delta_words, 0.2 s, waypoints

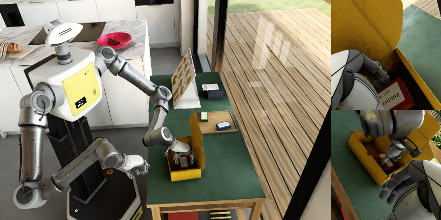R -183 979 783, 0 100 0, 86 0 52, 35, tips 14 25 134, 25 76 136, 6 76 135, -11 43 71. L 44 1089 933, 0 100 1, -99 0 -13, 44, tips 14 -20 134, 26 -80 135, 8 -80 135, -11 -46 60. Base. Camera 1967, -3 61 79, 100 5 0

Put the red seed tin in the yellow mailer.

R right 0 tipaway 0 open 1t500500500i500501500m500500499r500500499 L down 22 cw 1 close 14t503467491i498516497m499517495r500501501 B500500500
